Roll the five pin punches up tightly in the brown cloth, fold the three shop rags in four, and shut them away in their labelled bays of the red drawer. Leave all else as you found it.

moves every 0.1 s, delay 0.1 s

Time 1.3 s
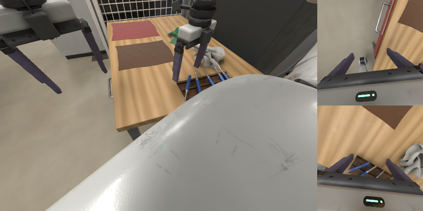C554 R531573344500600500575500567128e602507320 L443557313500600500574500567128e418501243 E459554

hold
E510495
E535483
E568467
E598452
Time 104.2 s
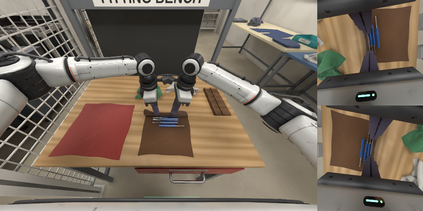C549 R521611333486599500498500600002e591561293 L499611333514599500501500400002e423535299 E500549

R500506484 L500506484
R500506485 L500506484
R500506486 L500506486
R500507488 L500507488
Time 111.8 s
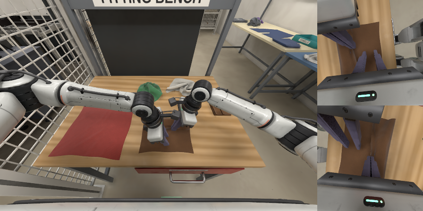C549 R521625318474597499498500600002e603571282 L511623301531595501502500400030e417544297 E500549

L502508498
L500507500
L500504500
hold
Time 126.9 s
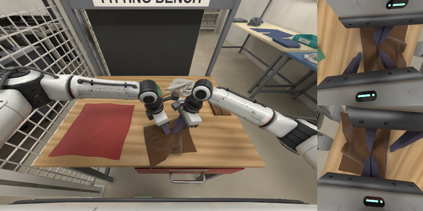C549 R523625315475597493473500596002e603571282 L510623320524597510537500407068e422542298 E500549

L500506500
hold
hold
L500500500
hold
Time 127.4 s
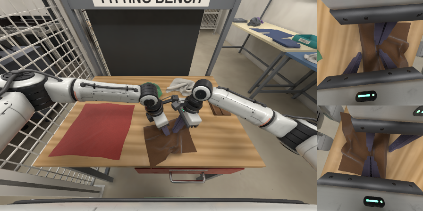C549 R523625315475597493473500596002e603571282 L510626320524597510537500407068e422544298 E500549

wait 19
L500500500500500500494
hold
hold
hold
L500500500500500500493
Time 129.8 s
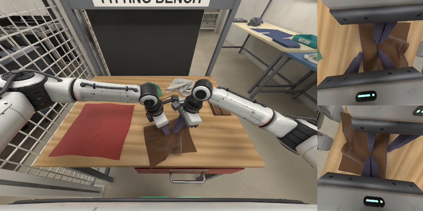C549 R523625315475597493473500596002e603571282 L510626320524597510537500407062e422544298 E500549

hold
L500501500500500500494
hold
L500501499499500500493
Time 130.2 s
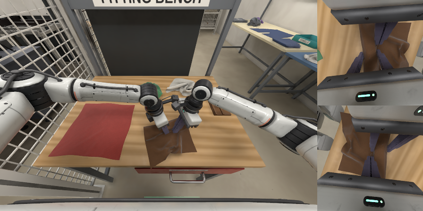C549 R523625315475597493473500596002e603571282 L510626320524597510537500407050e422544298 E500549

hold
L500500500500500500497
hold
L500500500
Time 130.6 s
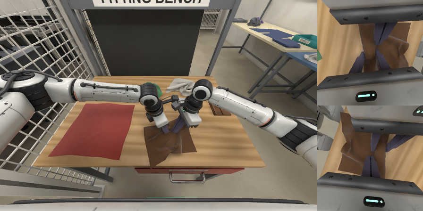C549 R523625315475597493473500596002e603571282 L510626320524597509537500407044e422544298 E500549

L500500500500500500494
hold
hold
L500502501500500500493
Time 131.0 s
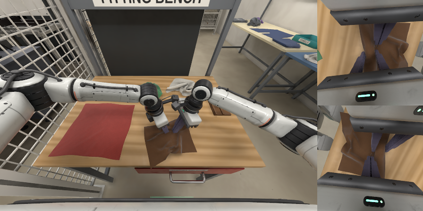C549 R523625315475597493473500596002e603571282 L510625320524597509537500407039e422544298 E500549

hold
L499501501
hold
L499501501500500500493
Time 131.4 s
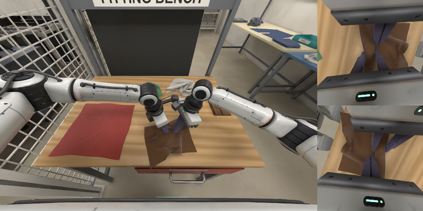C549 R523625315475597493473500596002e603571282 L510625320524597509537499407038e422544298 E500549

hold
hold
hold
hold
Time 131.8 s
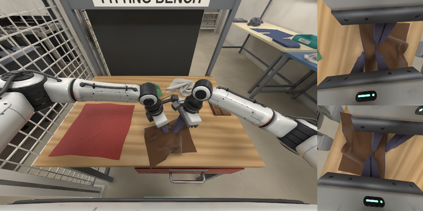C549 R523625315475597493473500596002e603571282 L510625320525596509537499407037e422544298 E500549

hold
hold
hold
hold
hold
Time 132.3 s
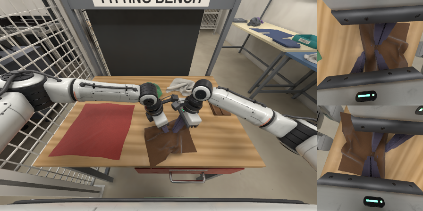C549 R523625315475597493473500596002e603571282 L510625320525596509537499407037e421544298 E500549

hold
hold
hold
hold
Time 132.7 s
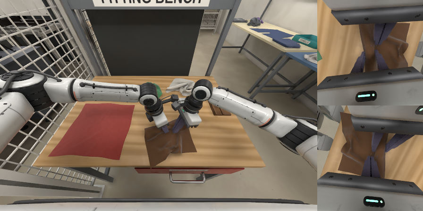C549 R523625315475597493473500596002e603571282 L510625320525596509537499407037e421544298 E500549

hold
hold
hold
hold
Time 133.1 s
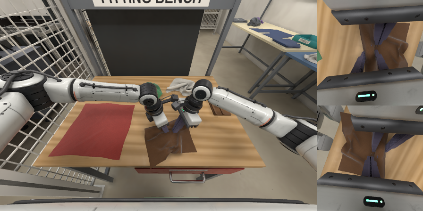C549 R523625315475597493473500596002e603571282 L510625320525596509537499407037e421544298 E500549

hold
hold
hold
L499503501
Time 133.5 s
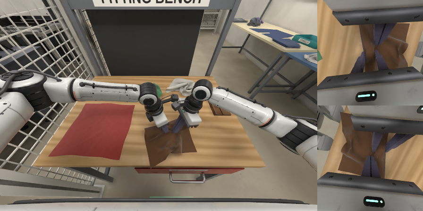C549 R523625315475597493473500596002e603571282 L510625320525596509537499407037e421544298 E500549

hold
hold
hold
hold
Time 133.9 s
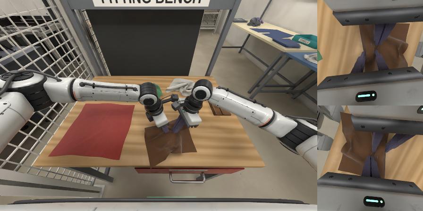C549 R523625315475597493473500596002e603571282 L510625320525596509537499407037e421544298 E500549

hold
hold
hold
hold
